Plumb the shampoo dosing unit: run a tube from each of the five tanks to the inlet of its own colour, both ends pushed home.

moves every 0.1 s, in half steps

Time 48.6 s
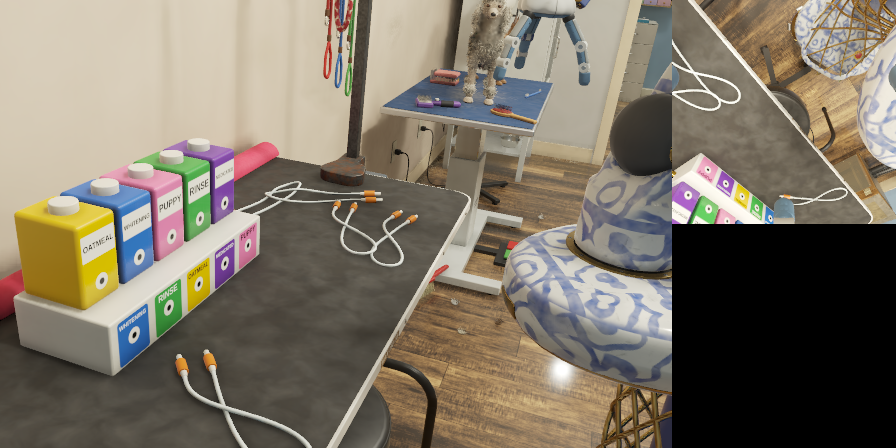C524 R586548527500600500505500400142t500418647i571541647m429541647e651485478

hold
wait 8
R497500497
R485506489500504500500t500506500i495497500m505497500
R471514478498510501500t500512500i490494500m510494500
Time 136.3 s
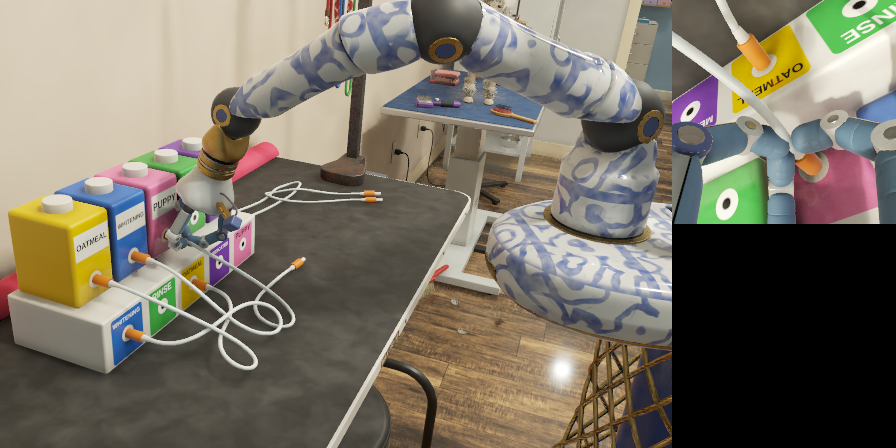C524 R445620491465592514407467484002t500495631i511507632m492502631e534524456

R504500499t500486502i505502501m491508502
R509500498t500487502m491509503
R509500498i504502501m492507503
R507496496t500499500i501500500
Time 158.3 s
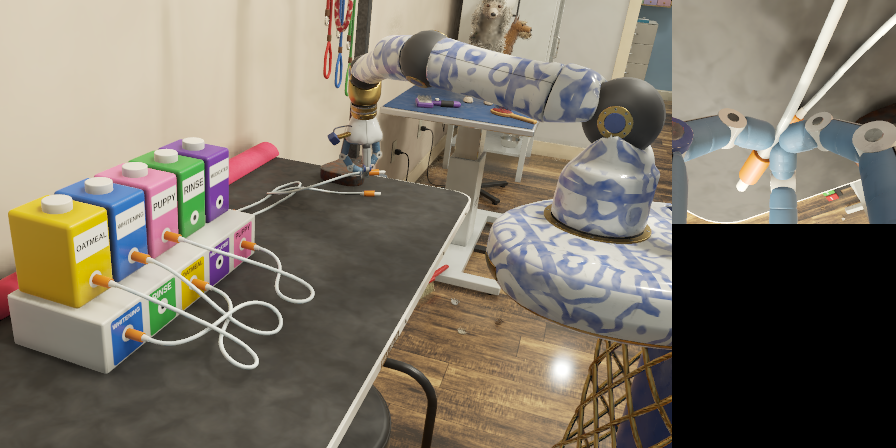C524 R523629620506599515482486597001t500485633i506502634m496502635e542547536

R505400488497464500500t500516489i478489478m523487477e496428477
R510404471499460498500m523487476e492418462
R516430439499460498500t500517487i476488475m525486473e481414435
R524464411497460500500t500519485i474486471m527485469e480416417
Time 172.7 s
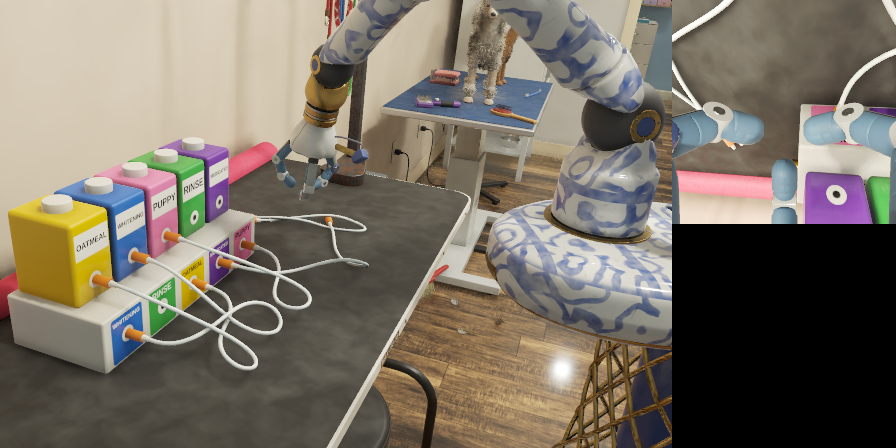C524 R492610537484597520418498442030t500477633i520511633m480512633e544500474

R553500599492540494500e480518548
R552500602490540495500e480522551
R553500599492540496500
R551506598492538496500
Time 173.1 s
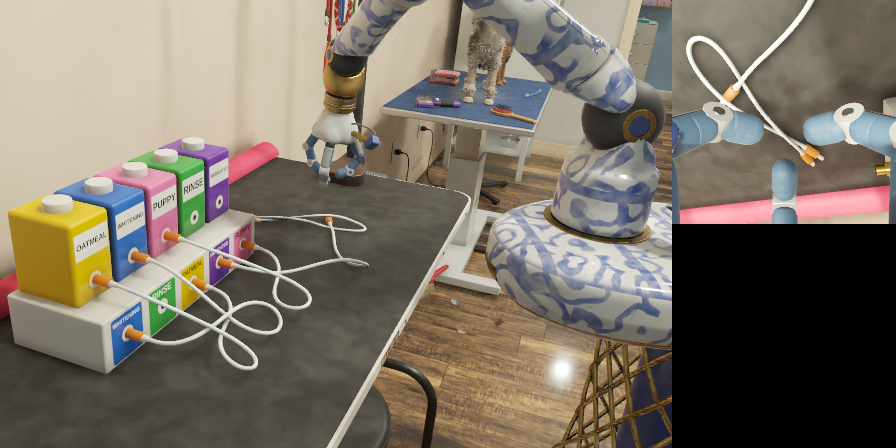C524 R504610559492598517405498469030t500477633i520511633m480512633e540504486

R544524583493534498500
R534546565494528500500
R519566539497516500500
R509576516500506500500e478548529
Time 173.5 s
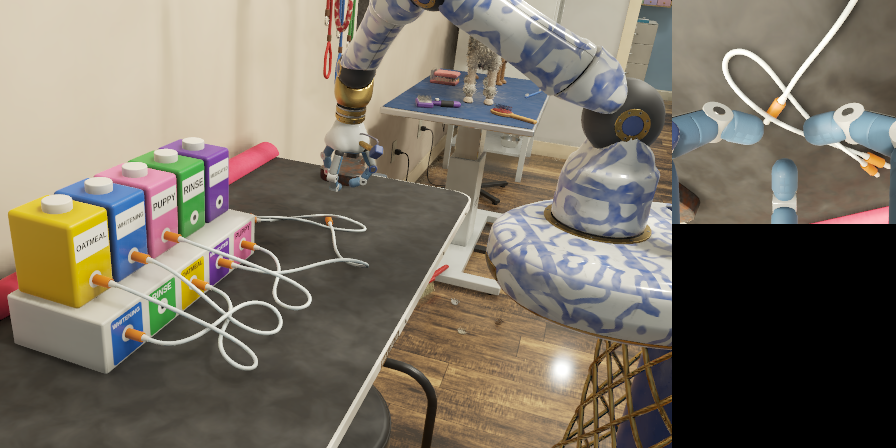C524 R510621570496599514401498485030t500477633i520511633m480512633e537512499

R503578503500502500500e478548521
R500574500e483542520
R500554500e489530515
R500532500
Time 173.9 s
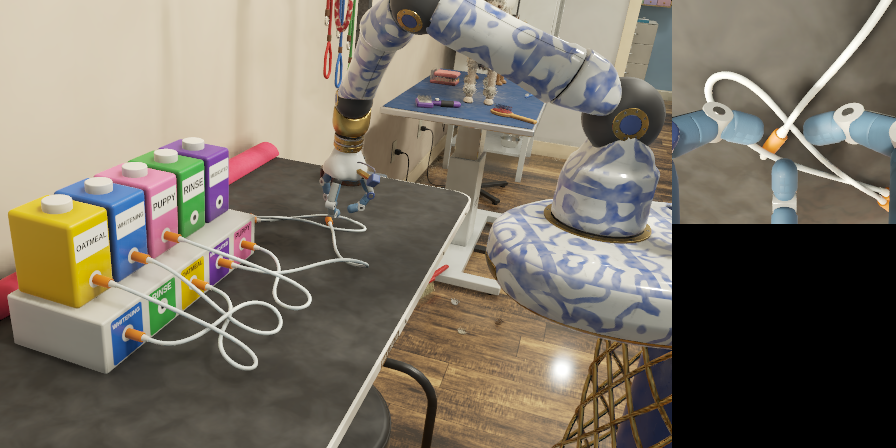C524 R511635571496599514401498486030t500477633i520511633m480512633e533521503

R500516497
hold
hold
hold
hold
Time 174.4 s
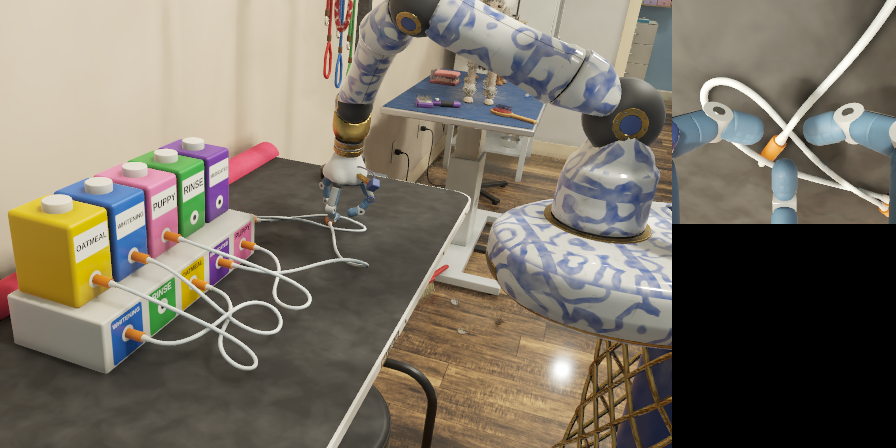C524 R511636571496599514401498486030t500477633i520511633m480512633e533522504

R492510494
R483522486
R479528481
R483532483
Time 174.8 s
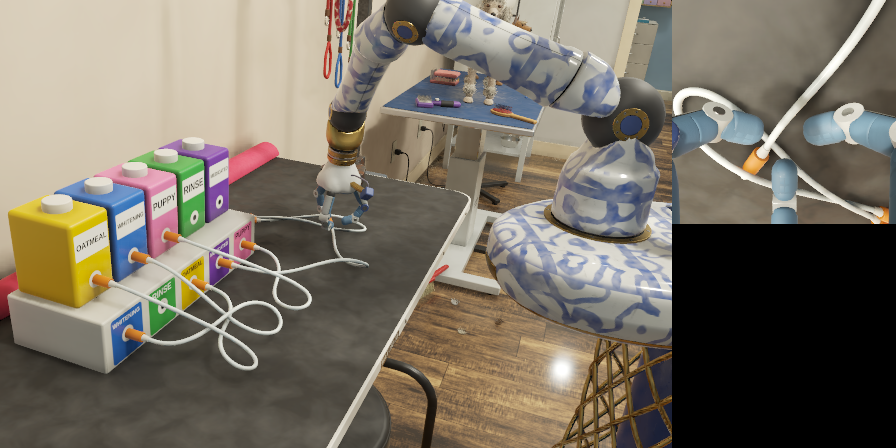C524 R507641568496599514401498486030t500477633i520511633m480512633e531525503

R489530491
R495528497
R497522500
R498518501
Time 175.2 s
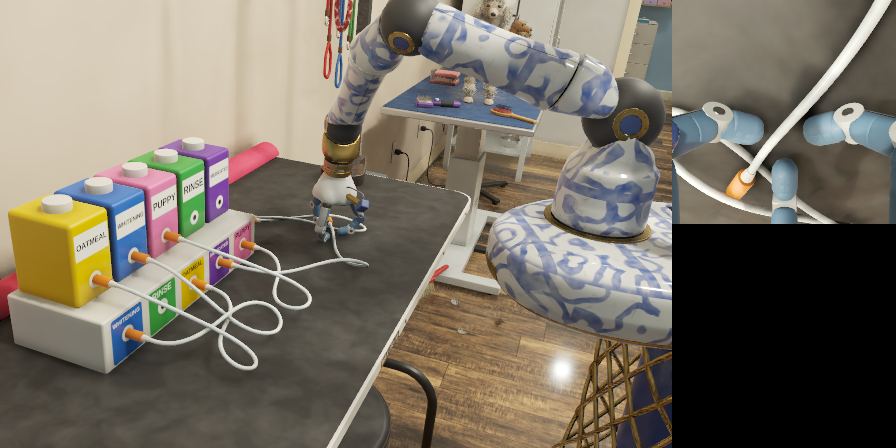C524 R506647567496599514401498486030t500477633i520511633m480512633e530529503

R500510503
hold
Rt500506500i496498501m505497500
R501504502500502500500
